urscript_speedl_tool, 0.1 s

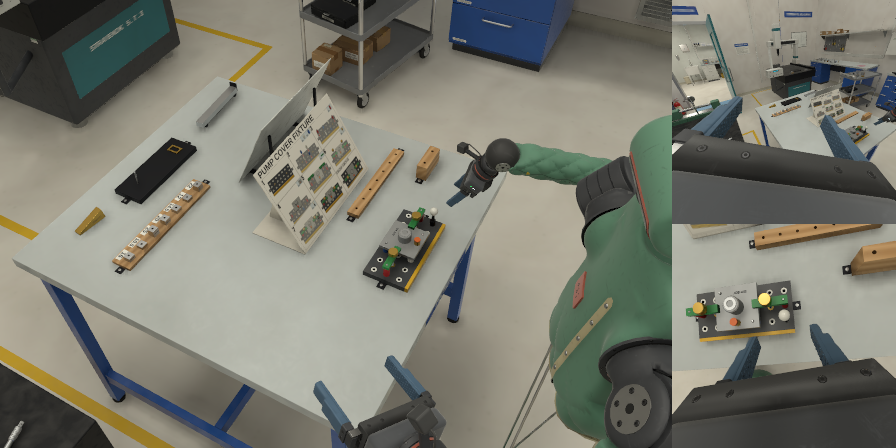R 307 1315 1315, -47 86 20, 39 -1 92, 70. L 9 798 441, -53 7 85, 82 30 49, 110. Base. Camera 1491, -2 74 67, 100 3 0

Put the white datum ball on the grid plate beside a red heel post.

halt
